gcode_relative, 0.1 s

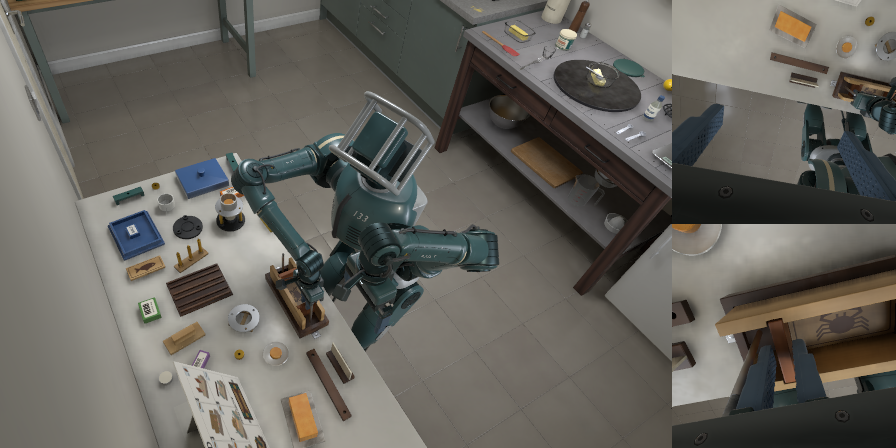R 286 79 92, 0 0 -100, 1 -100 0, 18. L 327 373 550, 0 0 -100, 0 -100 0, 110. Base. Camera 715 775 1449, -38 -53 -76, -86 49 9

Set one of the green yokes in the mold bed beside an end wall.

T1 G91 G1 X0.5 Y-1.0 Z23.5
